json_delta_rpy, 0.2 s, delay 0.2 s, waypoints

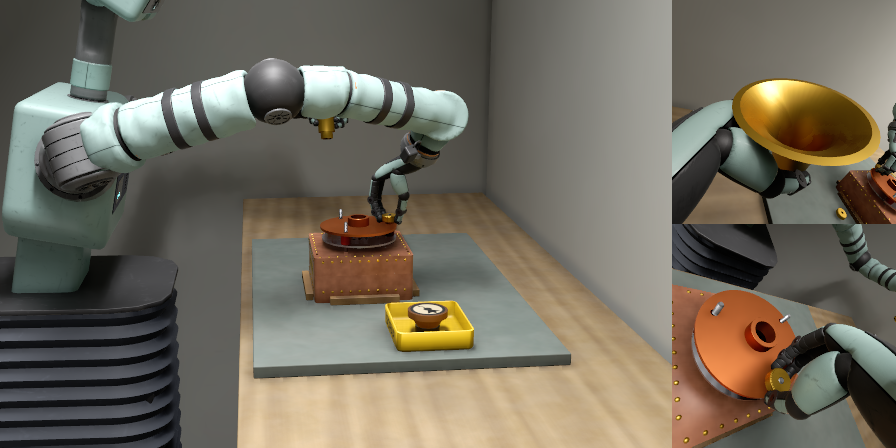R 571 -122 978, 0 -2 -100, -64 77 -1, 18, tips 9 25 104, 20 56 104, 5 56 105. L 499 304 1078, 0 -95 -31, -100 0 0, 28, tips 13 -19 104, 20 -58 105, 5 -59 105. Base. Camera 349 -1661 1363, 8 97 -25, 100 -9 -1

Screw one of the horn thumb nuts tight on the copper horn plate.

{"right": {"position": {"x": -2.3, "y": -1.4, "z": -0.4}, "rotation": {"roll": 0.8, "pitch": -0.3, "yaw": -28.8}, "grip": 0.04, "thumb": {"thumb_x": 8.1, "thumb_y": 18.5, "thumb_z": -6.0}, "index": {"index_x": -0.5, "index_y": -7.3, "index_z": -1.3}, "middle": {"middle_x": 0.3, "middle_y": -7.7, "middle_z": -2.8}}, "left": {"position": {"x": -1.3, "y": -0.4, "z": 1.0}, "rotation": {"roll": 0.2, "pitch": 0.0, "yaw": 0.0}, "grip": 0.16, "thumb": {"thumb_x": 0.8, "thumb_y": -13.1, "thumb_z": -3.2}, "index": {"index_x": -0.8, "index_y": 6.0, "index_z": -1.6}, "middle": {"middle_x": 0.0, "middle_y": 6.1, "middle_z": -2.1}}, "base": {"forward": -0.2, "left": 0.0, "turn_left": 0.0}}
